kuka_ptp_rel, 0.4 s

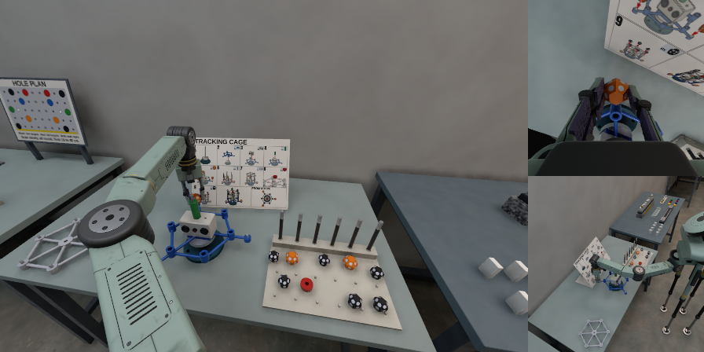R joints -35 97 88 53 86 97 154, 884 93 92, -2 1 -100, 12 -99 -2, 38. Torso joints 619. Base. Camera 242 -22 581, 81 -21 -55, -25 -97 0

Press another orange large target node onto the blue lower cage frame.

PTP_REL {A1 -0.71, A2 0.12, A3 -0.34, A4 1.25, A5 -0.08, A6 -0.43, A7 -0.59}
GRIP(50.1)
